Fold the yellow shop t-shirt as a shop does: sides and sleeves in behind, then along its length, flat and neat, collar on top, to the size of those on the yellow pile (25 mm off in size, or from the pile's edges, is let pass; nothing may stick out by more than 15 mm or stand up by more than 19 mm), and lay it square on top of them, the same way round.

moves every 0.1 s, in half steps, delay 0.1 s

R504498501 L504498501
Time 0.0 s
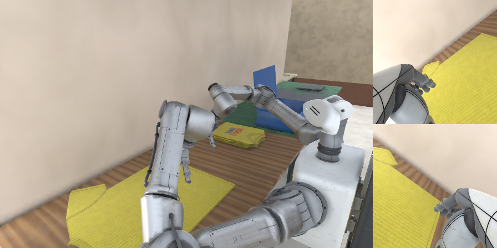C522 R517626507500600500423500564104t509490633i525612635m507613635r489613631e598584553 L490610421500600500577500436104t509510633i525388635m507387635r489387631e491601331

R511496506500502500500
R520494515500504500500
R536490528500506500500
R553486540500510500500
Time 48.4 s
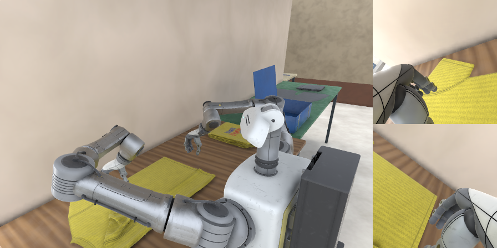C522 R507655542500600500423500564038t514524634i525577635m506578635r489578631e611597548 L419659476500600500599500484093t510504634i524397637m507392636r489392631e424591389

L489486494502530498500t500494501m500502500
L489486494502528498500t500484502i499500500m500505500
L487486494500528500500t500475501i499506501m500507500
L487484494500530500500t500481500i500505501
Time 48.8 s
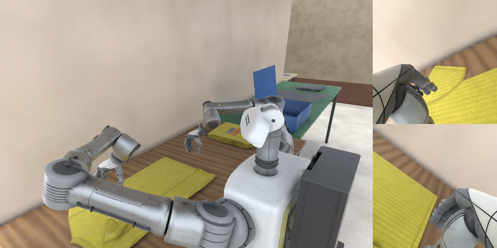C522 R507655542500600500423500564038t514524634i525577635m506578635r489578631e611597548 L416656475500600500593500463081t511494636i524398638m507396636r489392631e422591381

L489484494502530500500t498515498i501490497m500496500
L489486494502528500500
L493492495500516500500
hold
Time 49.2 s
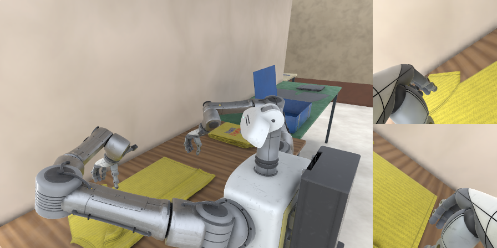C522 R507655542500600500423500564038t514524634i525577635m506578635r489578631e611597548 L414653474499600500583500444090t510501635i524396637m507394636r489392631e421592374

hold
hold
L501502494t500498500i500496499m500503500r500503500
L501506490t501495500i500499499m500506500r500507500
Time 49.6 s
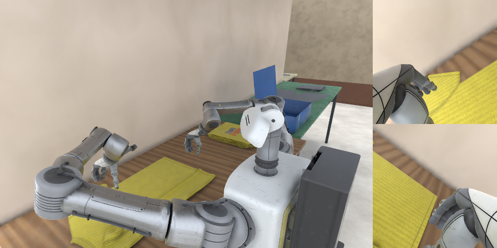C522 R507656542500600500423500564038t514524634i525577635m506578635r489578631e611597548 L413653474500600500583500444094t510505634i525395637m507393636r489392631e421592373

L502512486500496500500t501492500i500504499m500509500r500510500
L502518484500494500500t502490500i500506499m500511500r500511500
L505520482500494498500t502490500m500511500r500510500
L503520482500494500500t502491500i501504499m500511500r500510500
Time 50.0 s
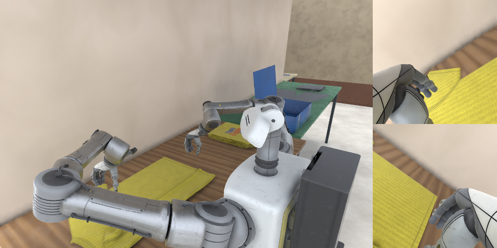C522 R507655542500600500423500564038t514524634i525577635m506578635r489578631e611597548 L414657472500600500584500446076t511495634i524400636m507405636r489404631e421593372

L503522482500494500500t502491500i500507500m500511500r500511500
L505522481500494500500t502491500i500510500m500511500r500511500
L503520480500494500500t502491500i500510500m500505500r500511500
L503520482500494500500t501491500i500510500m500505500r500505500
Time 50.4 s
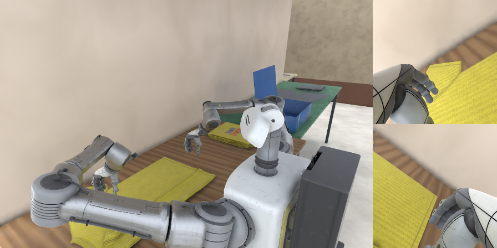C522 R507655542500600500423500564038t514524634i525577635m506578635r489578631e611597548 L414662468500600500586500450054t513483634i525409636m507419636r489418631e421594370

L503522482500494500500t500498500i500510500m500504500r500503500
L503522482500494500500t500497500i500510500r500501500
L503520480500494500500t500497500i500506500
L503520480500494500500t500497499i500503499m500502499
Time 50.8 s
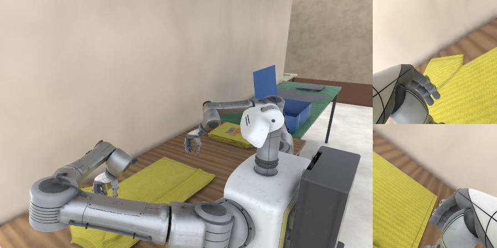C522 R507655542500600500423500564038t514524634i525577635m506578635r489578631e611597548 L415667465500600500589500454040t514478634i525421636m506423636r489422631e420596369

L503520482500494500500t501488498i500507499m500504499
L504518484500494500500t500499500i500501500m500500499
L504514486m500499500
L501512490500498500500t499505501m500498501
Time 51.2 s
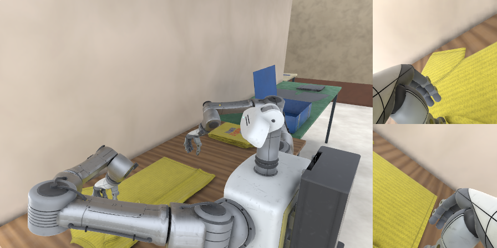C522 R507655542500600500423500564038t514524634i525577635m506578635r489578631e611597548 L415671461500600500591500458030t515471634i525425635m506425634r489423631e420598367

L501518494
L500526498
L502530498
L502530498
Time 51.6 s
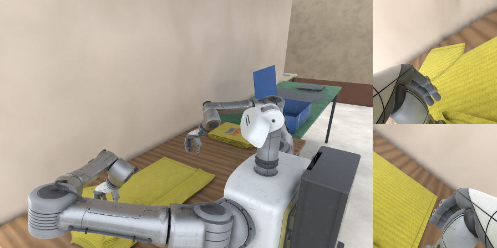C522 R507655542500600500423500564038t514524634i525577635m506578635r489578631e611597548 L415676461500600500591500458035t514475634i525424636m507423636r489423631e419600367

L500524498
L500518498
L500514498
L500508498
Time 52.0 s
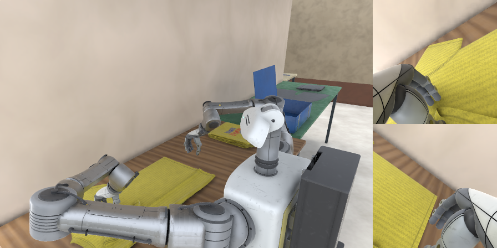C522 R507655542500600500423500564038t514524634i525577635m506578635r489578631e611597548 L415680460500600500591500458035t514475634i525424636m506424636r489423631e419603368

L502504498
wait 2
L500500498
Lt500498500i500502500m500502500r500502500
L505500497t501495500i500506500m500506500r500505500
L507498495r500505500
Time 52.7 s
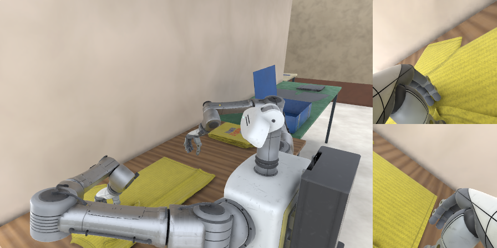C522 R507655542500600500423500564038t514524634i525577635m506578635r489578631e611597548 L415682460500600500591500458035t514475634i525424636m506424636r489423631e419604368

L507498495t501495500i500506500m500506500r500505500
L507500495t501496500i500506500m500506500r500505500
L509500495t501496500i500506500m500506500r500505500
L509500495i500506499m500506499r500505500
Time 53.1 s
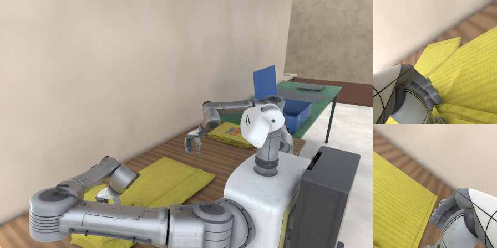C522 R507655542500600500423500564038t514524634i525577635m506578635r489578631e611597548 L416682460500600500591500458023t515470634i525430636m506430636r489429631e419603368

L509500497t501497500i500506499m500506499r500505500
L507500495t500497501i500506500m500506500r500505500
L507498495t500497500r500505500
L509498495t501497500i500505500m500505500r500505500
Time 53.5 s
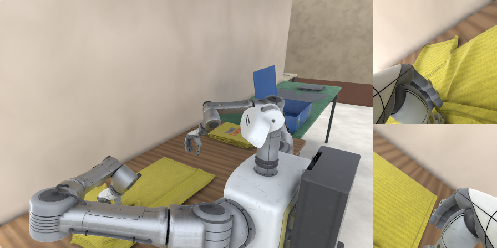C522 R507655542500600500423500564038t514524634i525577635m506578635r489578631e611597548 L418682459500600500591500458009t516464634i525439635m507439635r489436631e419603368

L509500495t501496500i500506500m500506500r500505500
L507500495i500506499m500506499r500505500
Lt501496500i500507498m500506499r500505500
Lt501495500m500506499r500506500
